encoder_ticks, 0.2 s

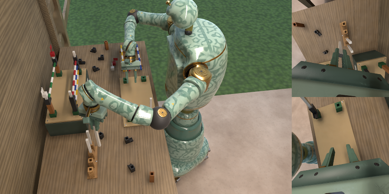R joints 85 46 -93 129 -119 65 -22, 357 -59 115, 3 51 -86, 100 -5 0, 37. L joints 100 48 -76 76 133 -136 -40, 556 375 270, 5 9 -99, 89 -45 0, 11. Torso joints 350. Base. Camera 422 1055 1188, -9 -67 -74, -99 14 0
3013,2573,987,3517,693,2791,1795,37,3189,2599,1186,2910,3564,495,1595,11,350,0,0,2048

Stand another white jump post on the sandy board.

3017,2666,992,3484,781,2781,1656,37,3186,2607,1186,2999,3595,491,1580,6,350,0,0,2048
